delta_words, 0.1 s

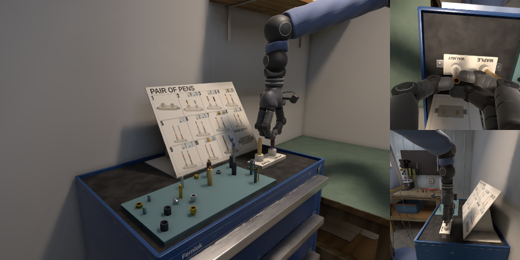R 267 235 849, 0 100 0, -75 0 -66, 0, tips 0 -13 158, 15 15 161, -15 0 155. Base. Camera 312, -1 23 97, 100 2 0

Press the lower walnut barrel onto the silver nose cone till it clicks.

R left 1 down 1 near 1 tipaway 0t500499500m500501500
